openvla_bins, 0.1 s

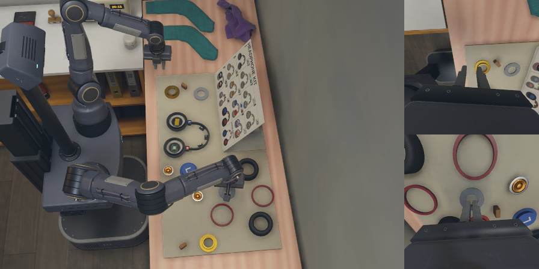R 102 215 1741, -1 45 90, -100 -6 2, 4. L -183 -295 1891, -1 44 90, 100 6 -2, 23. Base. Camera 1706, 1 -45 -90

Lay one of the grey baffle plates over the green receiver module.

128 129 131 128 128 128 17 128 128 128 128 128 128 53 128 128 128
